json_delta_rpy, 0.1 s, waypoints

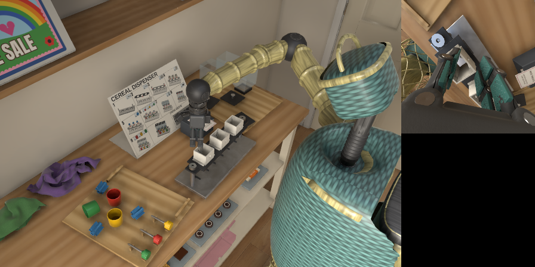R 602 -93 210, 0 0 -100, 59 -81 0, 38. Base. Camera -26 795 1229, 42 -61 -67, -81 -59 3

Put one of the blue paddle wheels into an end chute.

{"arm": {"position": {"x": 13.3, "y": 96.5, "z": -18.3}, "rotation": {"roll": 0.5, "pitch": -0.2, "yaw": 14.8}}, "base": {"forward": 0.1, "left": 0.0, "turn_left": 0.0}}
